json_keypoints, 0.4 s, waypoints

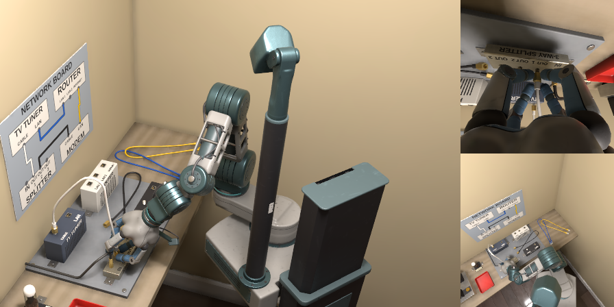R 187 452 67, 36 46 -81, -20 89 41, 23, tips 0 -21 157, 21 0 157, 0 22 157, -20 0 157. Base. Camera -909 912 1312, 64 -47 -61, -55 -83 7
{"arm": {"points": [143.4, 397.3, 164.6, 191.5, 432.7, 58.3, 182.8, 471.4, 76.1], "thumb": [0.0, -20.9, 157.2], "index": [21.4, 0.0, 157.2], "middle": [0.0, 21.5, 157.5], "ring": [-20.2, 0.0, 156.9]}, "base": [0.0, 0.0, 0.000]}

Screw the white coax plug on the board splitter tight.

{"arm": {"points": [200.8, 381.9, 163.6, 205.9, 440.8, 56.8, 169.6, 460.4, 75.4], "thumb": [0.0, -22.1, 157.2], "index": [21.2, 0.0, 157.1], "middle": [0.0, 22.3, 157.5], "ring": [-20.7, 0.0, 156.9]}, "base": [0.1, 0.0, -0.001]}
